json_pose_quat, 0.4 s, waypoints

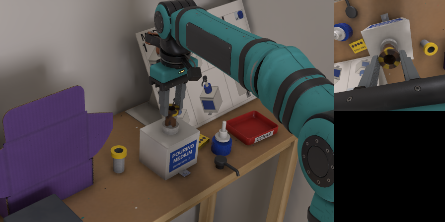R 626 -305 967, 0 0 -100, 17 99 0, 38. Camera 20 561 1639, 49 -68 -54, -79 -61 5
{"arm": {"position": [0.626, -0.305, 0.967], "rotation": [0.000, -0.086, -0.996, 0.000], "gripper": 0.038}}

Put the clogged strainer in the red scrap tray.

{"arm": {"position": [0.605, -0.360, 1.007], "rotation": [-0.001, -0.086, -0.996, -0.002], "gripper": 0.028}}
